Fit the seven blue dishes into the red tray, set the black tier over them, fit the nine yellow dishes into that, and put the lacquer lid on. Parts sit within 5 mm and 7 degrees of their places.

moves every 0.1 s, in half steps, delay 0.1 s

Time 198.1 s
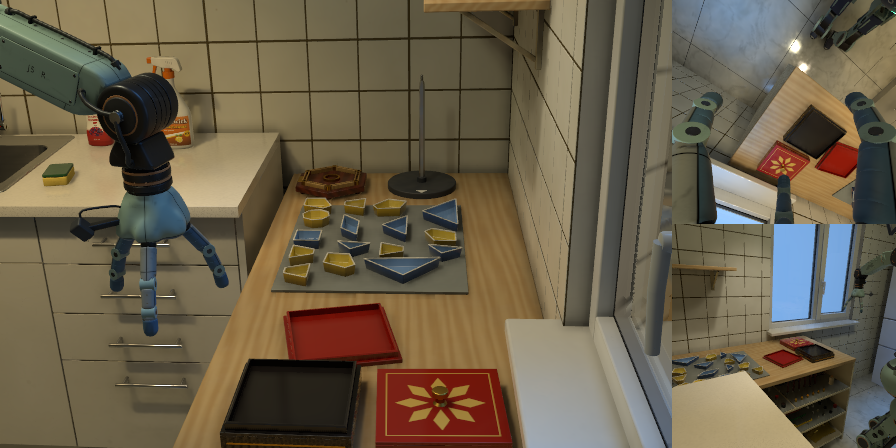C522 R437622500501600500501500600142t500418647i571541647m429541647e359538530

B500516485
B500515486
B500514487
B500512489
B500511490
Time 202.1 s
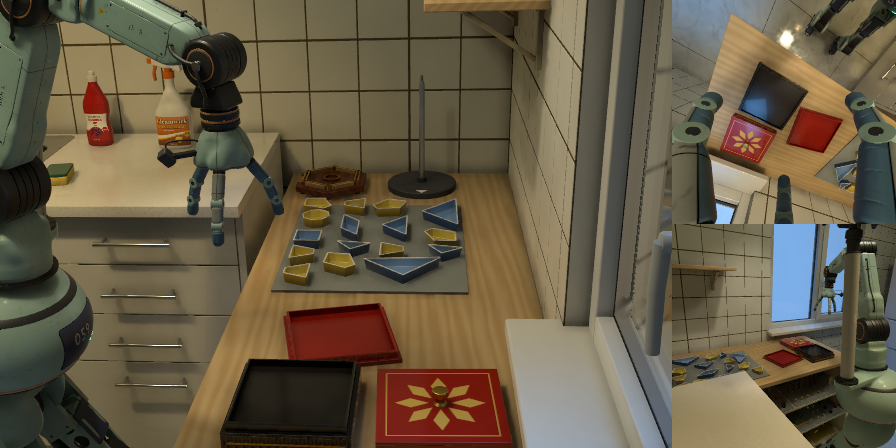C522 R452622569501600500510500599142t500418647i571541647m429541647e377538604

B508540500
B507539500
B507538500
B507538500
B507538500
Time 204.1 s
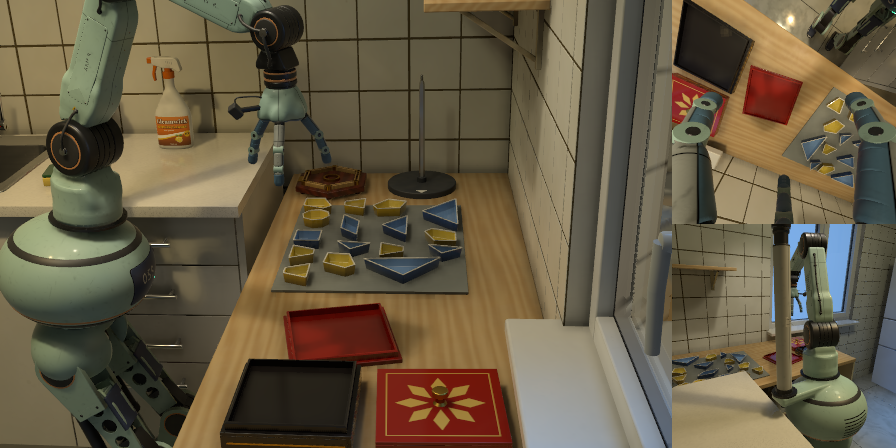C522 R471622631500600500510500599142t500418647i571541647m429541647e395538668

B501505500
hold
hold
hold
R501500504t500504500i496498500m504498500
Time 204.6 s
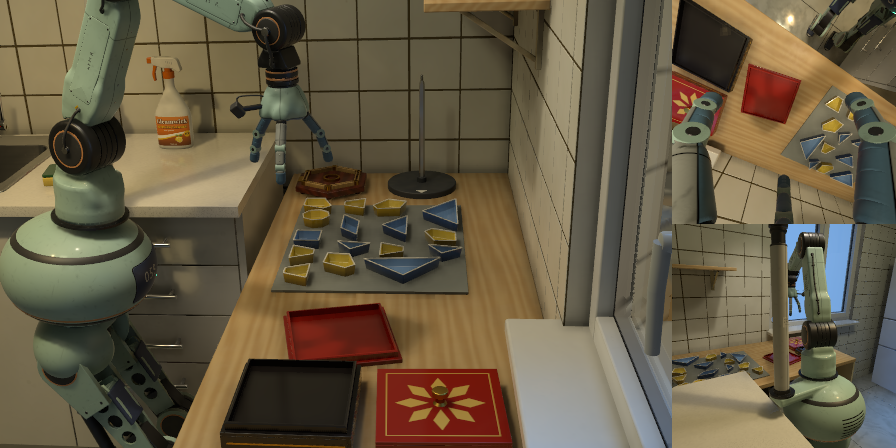C522 R471622632500600500510500599142t500418647i571541647m429541647e396538670

R502500519500502500500t500512500i490494500m510494500
R507500545500504500500i490494500m510494500
R512500574500506500500t500510499i491495499m509495499
R516500599500508500500t500506500i491495500m509495500
R518500618500508500500t500505500i490495500m510495500
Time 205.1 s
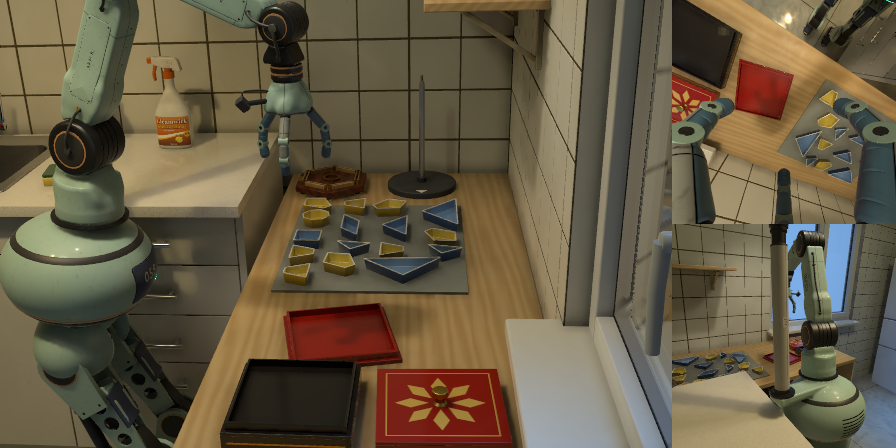C522 R473622644500600500514500599119t500432647i558533647m442533647e395537673

R520500626500508500500t500505500i490494500m510494500
R520500626503510500500t500507500i490494500m510494500
R521500628503510500500t500508500i490494500m510494500
R521500628502510499500t500508500i496498500m504498500
R520504629502510499500t500508500i496498500m504498500
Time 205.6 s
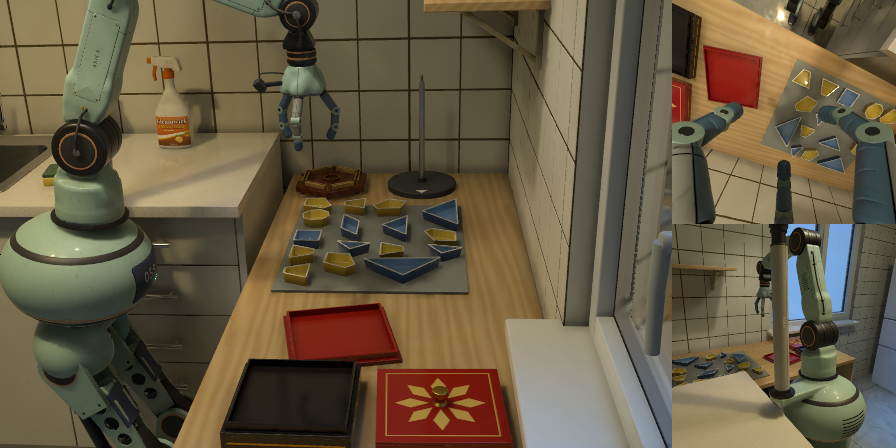C522 R479622678500600499523501597089t500442647i543525647m457525647e395536680

R520510629503510500500t500509500
R521526628503510500500t500499500i496497500m504497500
R521544628503510500500t500508499i485491497m515491497
R520560626502510499500t500503499i496498499m504498499
R521570628502510499500t500513498i491495498m509495498
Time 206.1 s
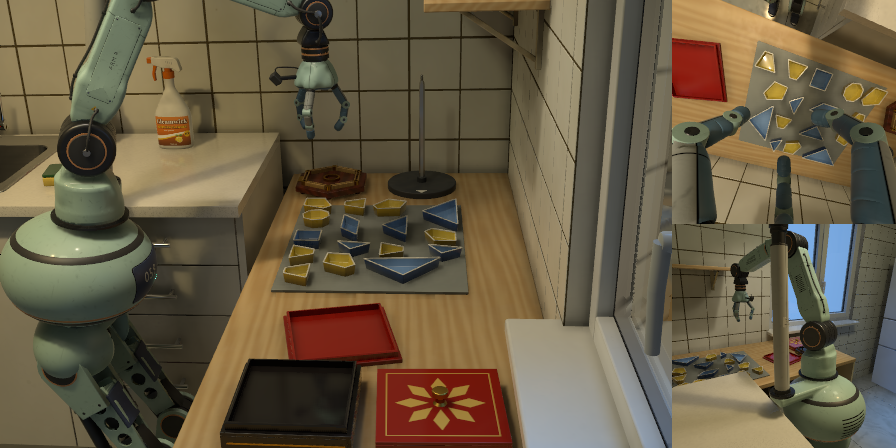C522 R484629713500600499532501595069t500452646i534519646m466519646e403540689

R521574631503510500500t500500501i508505501m492505501
R521576628503510500500t500498501
R520576626502508499500t500495501
R520576624502508499500
R518570608503508498500
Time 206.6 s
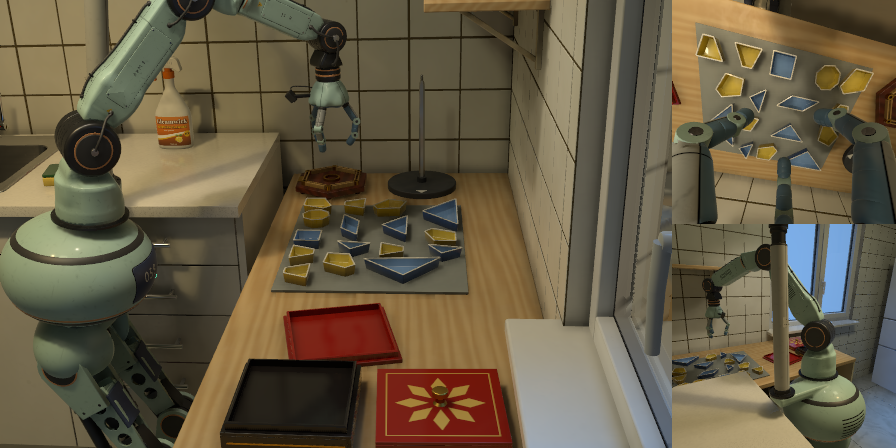C522 R489649748500600499540501592077t500453647i540523646m460523646e418553706

R515562585503508498500
R509542554
R505524526
R503508510
R501502502
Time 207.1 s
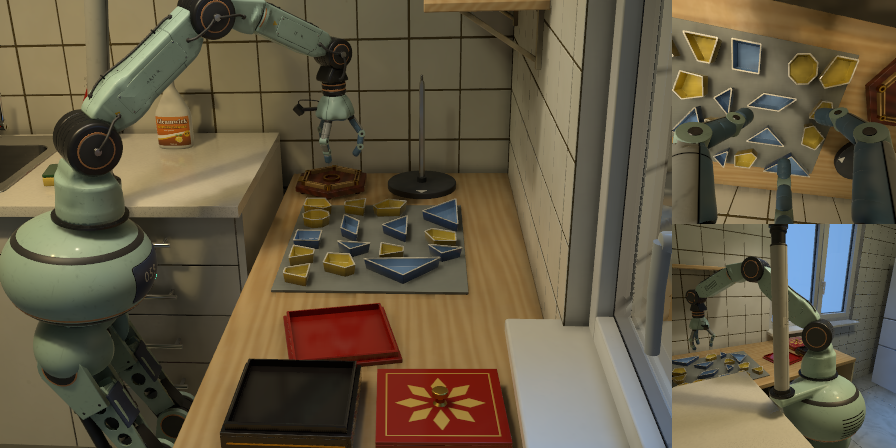C522 R492660764500600500544500590078t500453647i541524646m459524646e426565719

hold
hold
hold
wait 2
R502500499500504500500t500512500i490494500m510494500
R506500498500508500500
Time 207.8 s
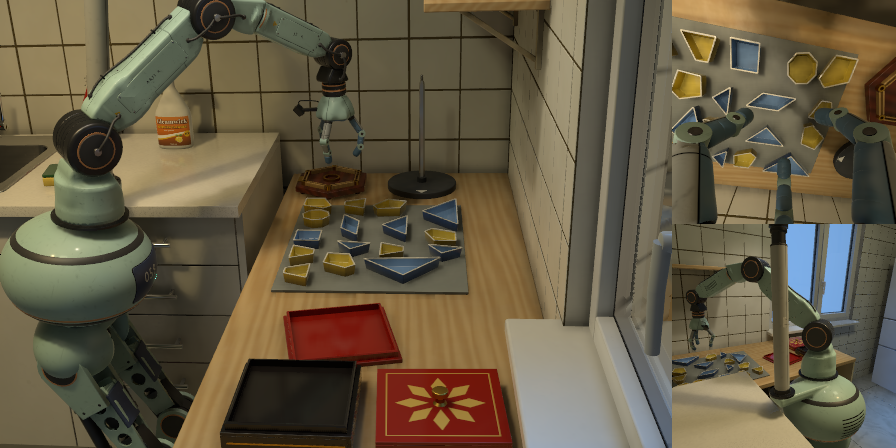C522 R492660764501600500544500590078t500453647i541524646m459524646e426565719

R512500493500516500500t500512500i490494500m510494500
R519500488502524499500t500512500i490494500m510494500
R526500485503534498500t500512500i490494500m510494500
R532500483505542496500t500513500i490494500m510494500
R534502481505546496500t500511500i490494500m510494500
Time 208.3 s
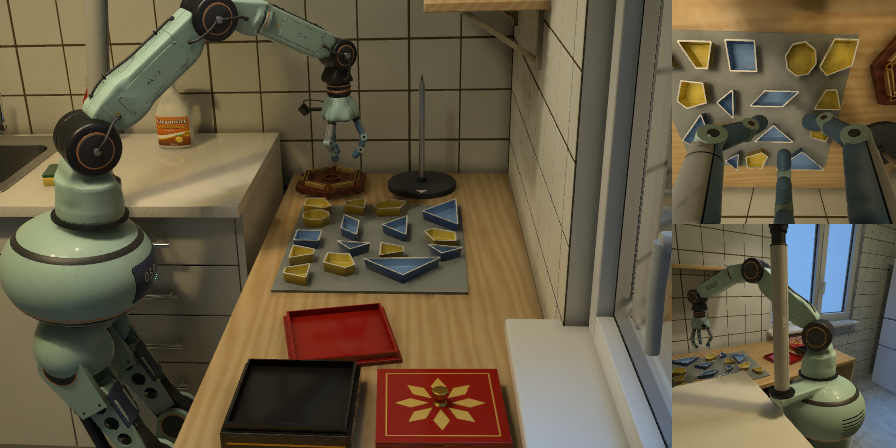C522 R496660762501600501560498580042t500472647i526515647m474515647e427566717

R534502481503546498500t500506500i494497500m506497500
R534502481503546498500t500503500i496497500m505497500
R532508480506544498500t500502499i498499499m502499499
R532526480506544498500t500506498i494496497m506496497
R532544480506546498500t500502499i498499499m502499499
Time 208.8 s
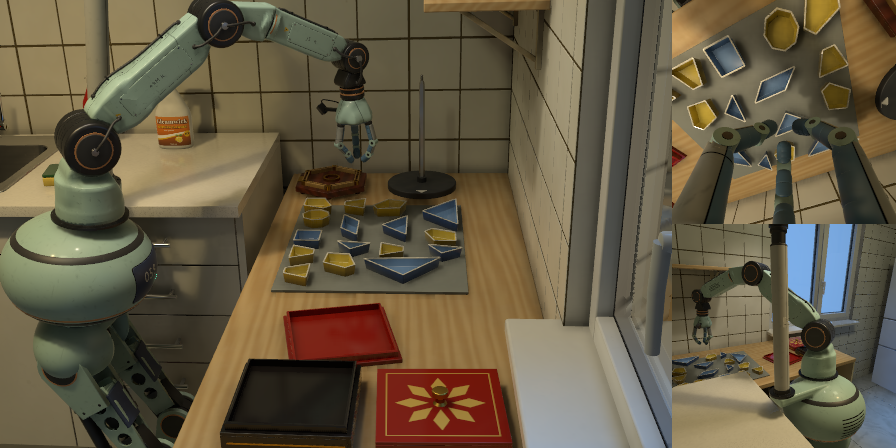C522 R505661757505600504588494547021t500483647i517510647m484509647e431569715

R534558481506546498500t500504498i495497498m505497498
R534568481506544498500t500505498i493496497m507496497
R534572481506544498500t500497502i501501502m499501502
R532574480506546498500
R532572480507546499500t500495502m495503503
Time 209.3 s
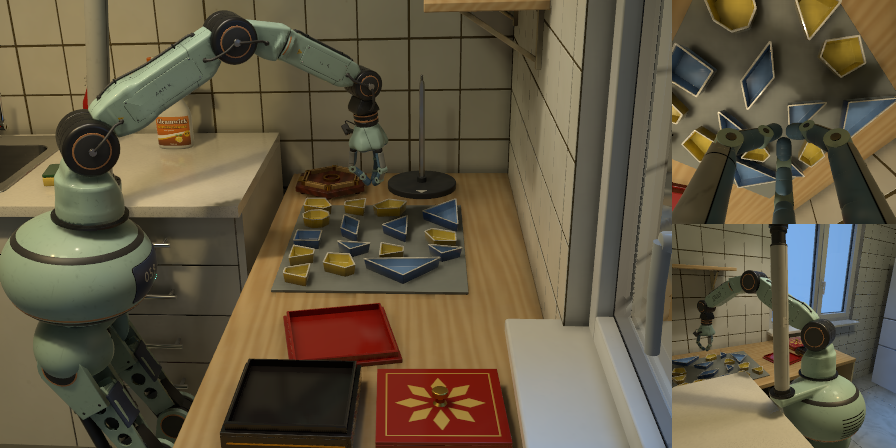C522 R515677752508599507600492505007t500489645i510506644m490506644e439579714

R531572481507542499500t500498500
R529566485506536498500
R523558487504530499500
R514540492504520499500
R506522495502510499500
